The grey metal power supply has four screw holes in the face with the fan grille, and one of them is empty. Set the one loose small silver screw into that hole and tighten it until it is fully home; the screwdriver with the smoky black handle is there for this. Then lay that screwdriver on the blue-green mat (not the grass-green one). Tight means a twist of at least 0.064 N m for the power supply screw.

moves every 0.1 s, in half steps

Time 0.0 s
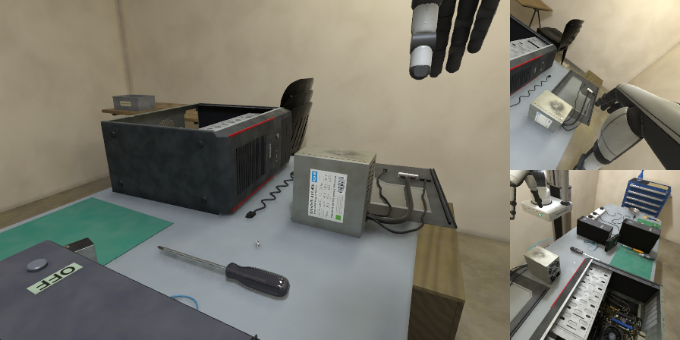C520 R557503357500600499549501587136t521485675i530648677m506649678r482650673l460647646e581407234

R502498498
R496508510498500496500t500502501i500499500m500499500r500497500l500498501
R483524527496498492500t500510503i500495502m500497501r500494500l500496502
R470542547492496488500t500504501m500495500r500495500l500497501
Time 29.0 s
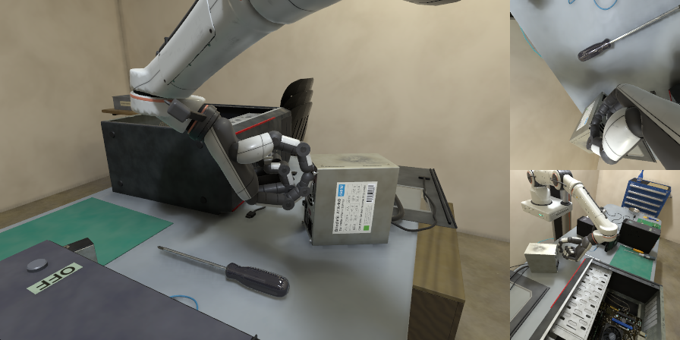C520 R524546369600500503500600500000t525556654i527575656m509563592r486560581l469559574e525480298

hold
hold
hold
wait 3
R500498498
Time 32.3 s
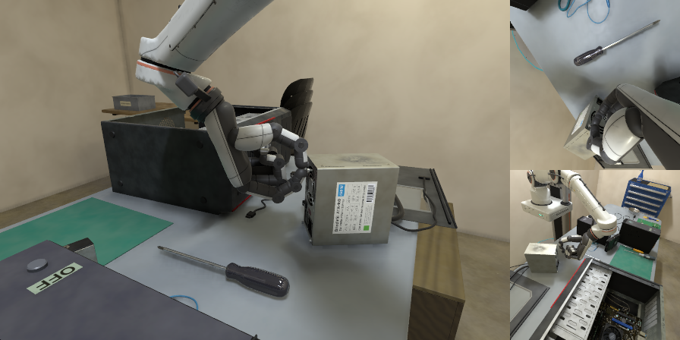C520 R522546370599515502485599499000t525556654i527575656m509563592r486560581l469559574e527472298

R506496496
hold
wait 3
R502498498
R504500500
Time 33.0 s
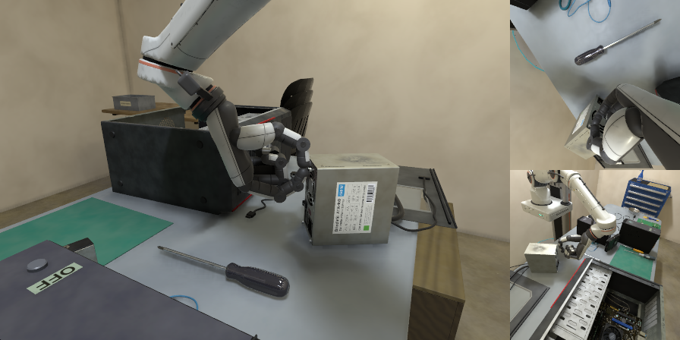C520 R523546370599515502485599499000t525556654i527575656m509563592r486560581l469559574e528471298

hold
hold
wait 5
R504500498
hold
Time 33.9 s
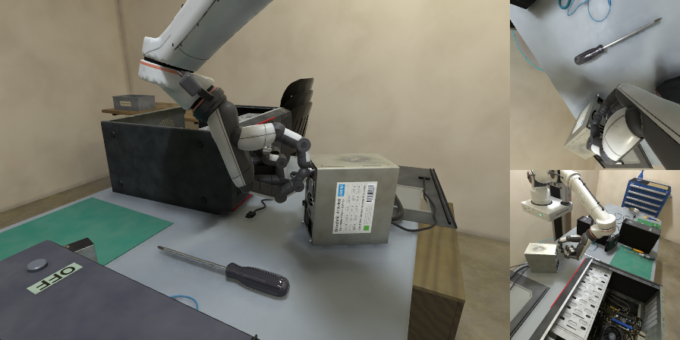C520 R523546370599515503485599499000t525556654i527575656m509563592r486560581l469559574e528471298

hold
hold
hold
hold
R502498498
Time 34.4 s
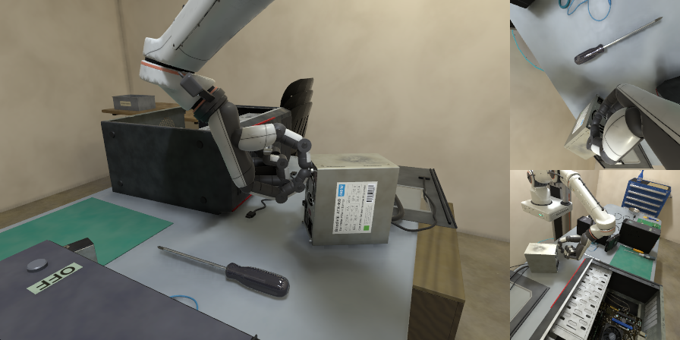C520 R523546371599515502485599499000t525556654i527575656m509563592r486560581l469559574e528471298

hold
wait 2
R502498498
R504498498
hold
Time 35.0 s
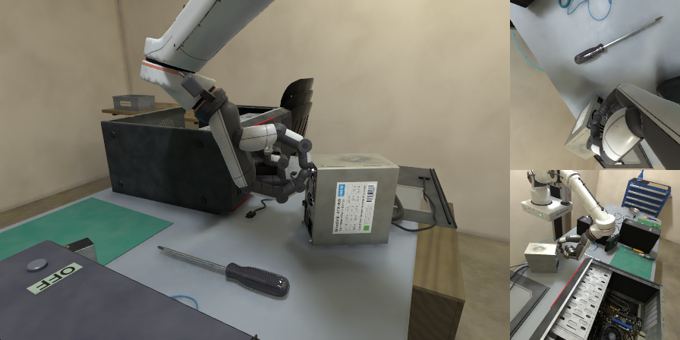C520 R524546371599515502485599499000t525557653i527575656m509563592r486560581l469559574e528471298

hold
R500498498
hold
hold
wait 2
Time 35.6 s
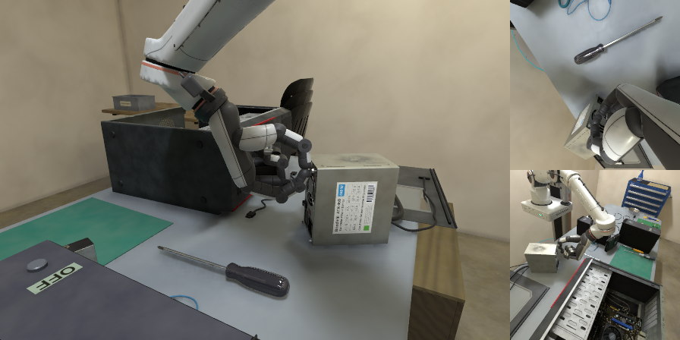C520 R524546371599515502485599499000t525557653i527575656m509563592r486560581l469559574e528471298

R496498498
R490498498t500501500i500498499m500500502r500499502l501499501
R490498494500500494500t500497500i499504500m500499507r500498506l500499502
R494500490500500486500t500497501i499505501m500499506r500496507l501497507
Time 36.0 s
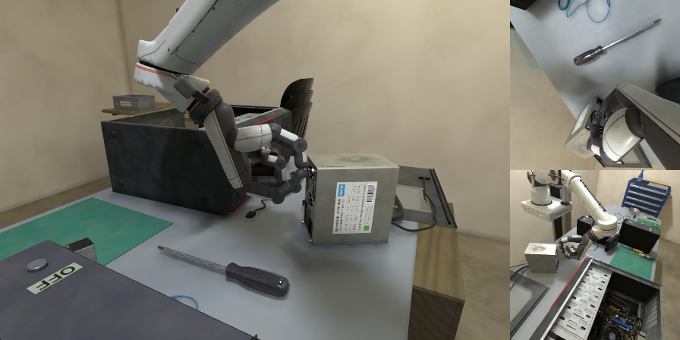C520 R522546370599513502487599499000t524555654i526577656m509562596r486558586l469558576e527474298

R496502488501500482500t500492502i499510501m499499510r500498509l500498505
R500502486501500482500t500497501i500504501m499500508
R506502488500500486500t500494500i499505500m500499505r500500503l500500502
R508500492500500490500m500500502r500501502l501500502
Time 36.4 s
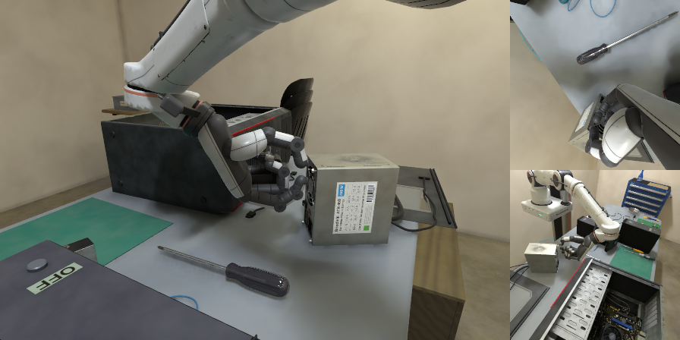C520 R522546368600502503498600500002t524549655i525585657m509561605r486557593l469556581e524480298

Rl501500502
R504498496i500501500l501500502
Rl500500502
hold
hold
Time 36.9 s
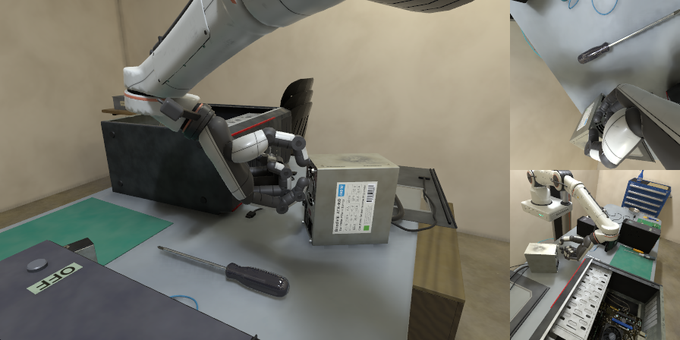C520 R522546368600500503500600500005t524547654i525586657m509562605r486558594l469556584e524481298

R506498498
R510500498t500503500i500497500
R508498498502500500500t500505500i500495500
Rt500505500i501495500
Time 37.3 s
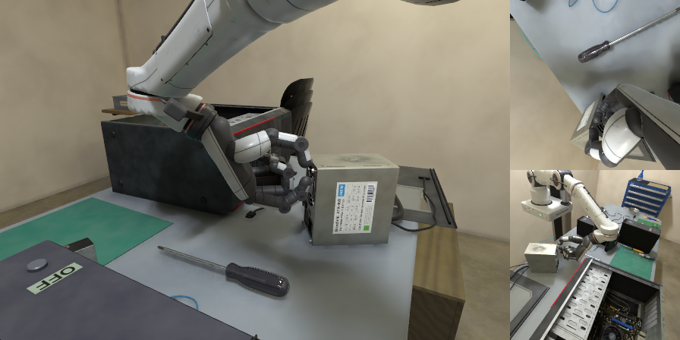C520 R523546368600500502500600500002t524549654i525584657m509561605r486558594l469556584e524479298

R502498496502500500500t500504500i501494500
R502500498504500500500t500503500i501494500
R502498498t500503500i500495500
R502498498506498500500t500503500i500495499
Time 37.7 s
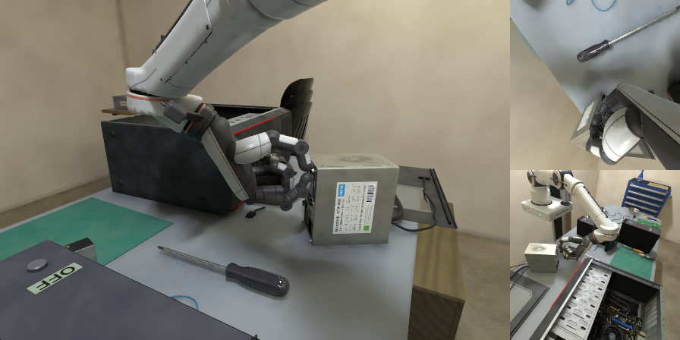C520 R524546368600500502500600502000t524554655i526577657m509561605r486558594l469556584e524478297

R502496498526500501500t500504500
R500496498548500502500t500504500i500498500
R500496498556500502500t500499500
R500496496560498502500t500501499i501496498m500501499r500500499l501500499
